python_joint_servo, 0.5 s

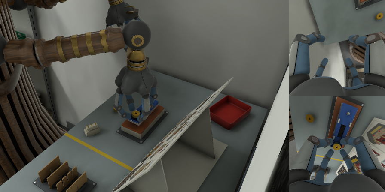R joints 3 -18 5 119 2 -101 65, 388 -296 888, 0 0 -100, 29 -96 0, 39, tips 0 -30 179, 30 0 178, 0 29 179, -29 0 178. L joints -9 -17 -16 127 -3 -93 96, 432 47 973, 27 -14 -95, -29 -95 6, 108, tips 0 64 179, 64 0 179, 0 -64 179, -64 0 179. Torso joints 596. Base. Camera 246 -990 1485, 19 78 -60, 97 -22 2
right.servo_j([0.052, -0.321, 0.090, 2.075, 0.027, -1.756, 1.141])
right.gripper.move(0.039)
right.move_thumb(0.000, -0.030, 0.179)
right.move_index(0.030, 0.000, 0.178)
right.move_middle(0.000, 0.029, 0.179)
right.move_ring(-0.029, 0.000, 0.178)
left.servo_j([-0.164, -0.300, -0.271, 2.225, -0.055, -1.624, 1.681])
left.gripper.move(0.108)
left.move_thumb(0.000, 0.064, 0.179)
left.move_index(0.064, 0.000, 0.179)
left.move_middle(0.000, -0.064, 0.179)
left.move_ring(-0.064, 0.000, 0.179)
torso.move(0.596)
base.move(0.000, 0.000, 0.000)

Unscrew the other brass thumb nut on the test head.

right.servo_j([0.263, -0.318, -0.065, 2.074, -0.018, -1.761, 2.055])
right.gripper.move(0.040)
right.move_thumb(0.000, -0.029, 0.178)
right.move_middle(0.000, 0.030, 0.179)
